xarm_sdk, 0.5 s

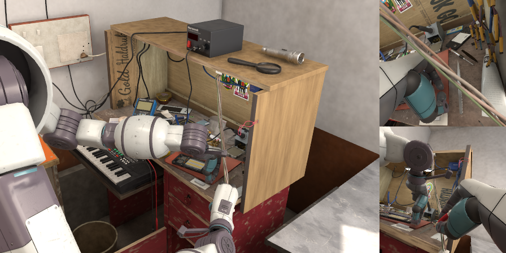R 650 -193 827, 61 61 -50, 57 11 82, 0, tips 22 43 153, 25 70 155, 9 56 79. L 742 -60 772, 4 -7 -100, -87 -49 0, 0, tips 24 -45 134, 27 -71 135, 9 -55 93. Base. Camera -74 -853 1592, 58 66 -47, 76 -65 3
right.set_servo_cartesian([650.1, -192.6, 826.8, 121.7, -16.1, 125.2])
right.set_gripper_position(0)
right.move_thumb(22.1, 43.2, 152.9)
right.move_index(24.6, 70.1, 154.7)
right.move_middle(8.8, 55.7, 78.7)
left.set_servo_cartesian([741.5, -59.5, 771.9, -179.7, -4.7, -60.8])
left.set_gripper_position(0)
left.move_thumb(23.7, -45.2, 133.5)
left.move_index(27.0, -71.4, 135.0)
left.move_middle(8.8, -54.7, 93.1)
base.move(0.0, 0.0, 0.0)

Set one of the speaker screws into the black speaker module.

right.set_servo_cartesian([650.1, -192.7, 826.8, 121.7, -16.1, 125.2])
right.move_thumb(22.1, 52.2, 149.9)
right.move_index(26.3, 61.1, 152.1)
left.set_servo_cartesian([741.6, -59.6, 767.2, -179.7, -4.7, -60.8])
left.move_thumb(23.7, -45.2, 133.6)
left.move_index(26.7, -71.1, 134.9)
left.move_middle(8.8, -54.8, 93.1)
base.move(-0.1, -0.1, 0.0)
